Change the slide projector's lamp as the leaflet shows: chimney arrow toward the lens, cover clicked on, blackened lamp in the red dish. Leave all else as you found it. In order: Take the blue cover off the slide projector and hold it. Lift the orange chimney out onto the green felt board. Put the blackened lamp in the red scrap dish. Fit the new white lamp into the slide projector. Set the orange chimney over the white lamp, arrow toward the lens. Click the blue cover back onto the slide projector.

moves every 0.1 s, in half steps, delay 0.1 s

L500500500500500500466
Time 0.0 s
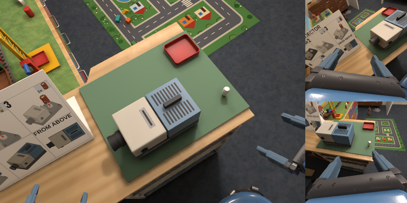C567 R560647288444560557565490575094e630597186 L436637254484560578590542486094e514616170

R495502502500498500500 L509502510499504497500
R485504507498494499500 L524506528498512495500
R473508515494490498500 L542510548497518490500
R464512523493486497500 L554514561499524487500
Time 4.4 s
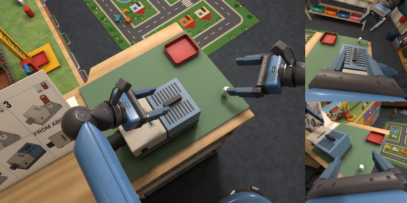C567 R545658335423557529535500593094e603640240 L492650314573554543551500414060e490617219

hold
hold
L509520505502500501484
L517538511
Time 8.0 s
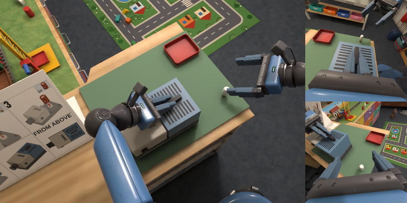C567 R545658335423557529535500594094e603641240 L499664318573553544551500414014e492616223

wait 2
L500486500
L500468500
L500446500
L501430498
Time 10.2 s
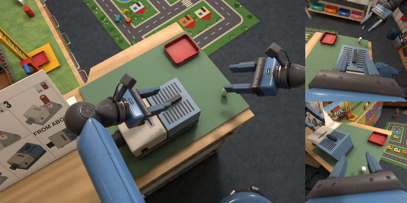C567 R542659333423557528534500594058e603641240 L493651315571557542551500414044e491618220

hold
hold
hold
L511518504
L520534510500498500500
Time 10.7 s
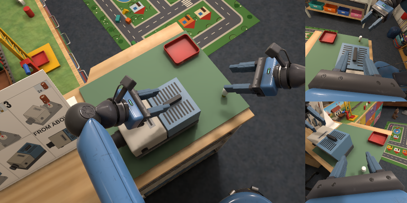C567 R542659333423557528534500594058e603641240 L493651315570557542551500414044e490617220

L522540515
L520538514
L519534511
L518528509
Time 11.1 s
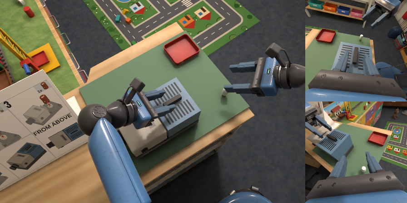C567 R542659333423557528534500594058e603641240 L497659317570557542551500414044e492617222

L511516506
hold
hold
L500498500500500500460
L500500500498500499460
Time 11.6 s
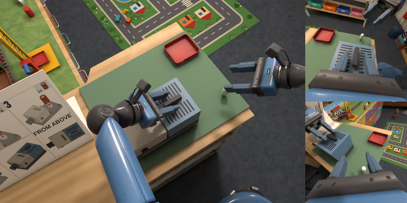C567 R542659333423557528534500594058e603641240 L500663319570557542551500414044e493616223

L500500500500500500460
L500500500500500500464
hold
L501502498
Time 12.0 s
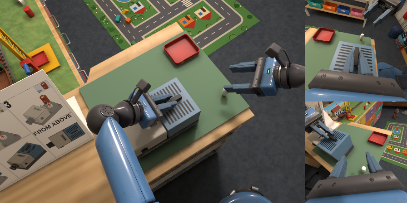C567 R542659333423557528534500594058e603641240 L500663319570557542551500414014e493616223

hold
hold
hold
hold
L500486500
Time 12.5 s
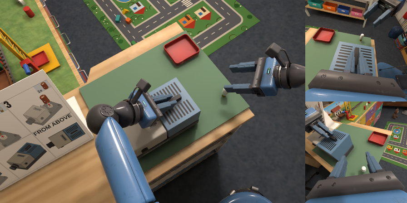C567 R542659333423557528534500594058e603641240 L500663319570557542551500414014e493616223

L500468500
L500444500
L501426498
L501414498
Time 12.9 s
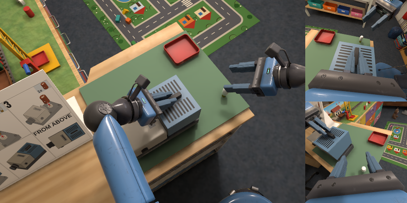C567 R542659333423557528534500594058e603641240 L500657319570558542552500414014e493617222

L499414497
L485430490500494500500
R496500499 L467450481500486500500
R476502489500494500500 L445474464501476498500
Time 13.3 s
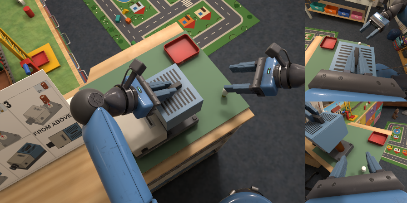C567 R542659333423557528534500594058e603641240 L497638317568558544555500416014e493619220

R453506476500490500500 L426492453501468498500
R429510467501484503500 L417504448501466498500
R413514459501480503500 L417504448500466500500
R409516457499480502500 L418504450500466500500
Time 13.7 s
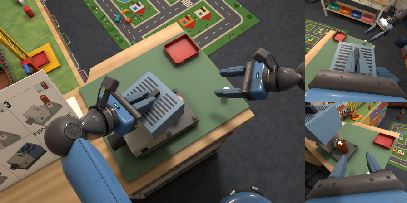C567 R532660329421557522527500596058e602641241 L483637309558558558571500429014e491624210

R414516461499480502500 L424504452500468500500
R430512470499484502500 L440504460500474500500
R452508475500488500500 L457502473502482501500
R475502486 L477500487500490500500
